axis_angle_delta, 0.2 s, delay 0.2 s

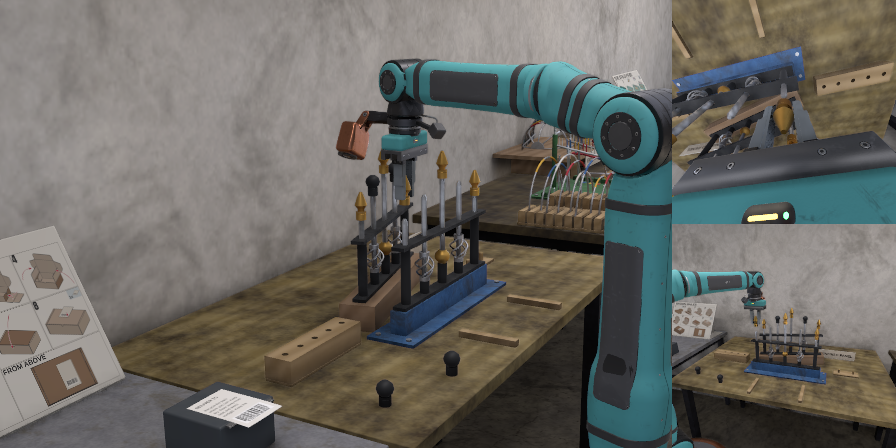R 582 -102 1064, 2 0 -100, -17 98 0, 25. Base. Camera -493 1232 1410, 67 -70 -23, -73 -68 -3

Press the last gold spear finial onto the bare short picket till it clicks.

position: 0.0 0.0 -1.3; rotation: 0.53 -0.85 -0.05 0.2; gripper: 0.0
base: 0.0 0.0 0.0
